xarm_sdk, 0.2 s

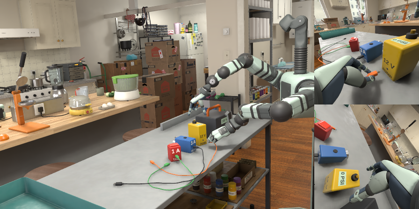R 625 15 170, -1 1 -100, 99 -12 -1, 55, tips 13 -7 104, 13 84 105, 5 37 62, -9 34 55. L 562 121 41, 40 -54 -74, -81 -59 0, 1, tips 14 -30 104, 13 -49 105, 5 -38 52, -9 -37 46. Base. Camera 743 1673 573, 6 -98 -20, -100 -5 -7
right.set_servo_cartesian([624.5, 14.5, 170.2, -179.5, -0.4, 83.3])
right.set_gripper_position(581)
right.move_thumb(12.6, -7.2, 104.3)
right.move_index(13.0, 84.4, 105.4)
right.move_middle(5.5, 36.6, 62.4)
right.move_ring(-8.5, 34.0, 55.2)
left.set_servo_cartesian([562.5, 120.9, 40.6, -179.7, -42.2, -54.0])
left.set_gripper_position(15)
left.move_thumb(14.0, -29.6, 103.9)
left.move_index(13.3, -49.3, 104.9)
left.move_middle(5.5, -37.9, 52.4)
left.move_ring(-9.1, -36.7, 46.5)
base.move(0.0, 0.0, 0.0)

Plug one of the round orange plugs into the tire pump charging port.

right.set_servo_cartesian([633.5, 23.8, 148.7, -179.7, 0.2, 82.8])
right.set_gripper_position(584)
right.move_thumb(12.7, -7.2, 104.3)
right.move_index(12.9, 85.4, 105.4)
right.move_middle(5.5, 36.6, 62.6)
right.move_ring(-8.5, 33.9, 54.8)
left.set_servo_cartesian([562.3, 120.6, 40.8, -179.7, -42.2, -54.0])
left.set_gripper_position(0)
left.move_thumb(14.8, -36.1, 101.9)
left.move_index(14.4, -42.6, 102.7)
left.move_middle(5.4, -37.5, 52.7)
left.move_ring(-8.6, -36.2, 46.8)
base.move(0.1, 0.2, 0.0)
